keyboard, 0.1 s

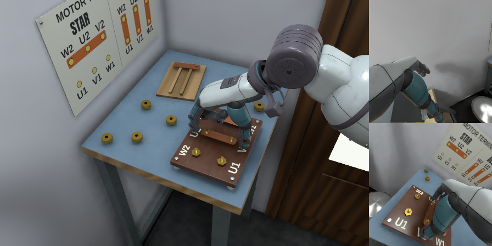R 56 524 476, -1 100 0, -90 -1 44, 65, tips 21 0 153, 22 116 154, 9 54 93. L -297 241 91, 0 100 0, 90 0 -43, 119, tips 21 13 152, 30 -130 154, 6 -130 154. Base. Camera 570, -3 71 70, 100 4 0

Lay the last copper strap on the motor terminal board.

R> r9 w3 x1
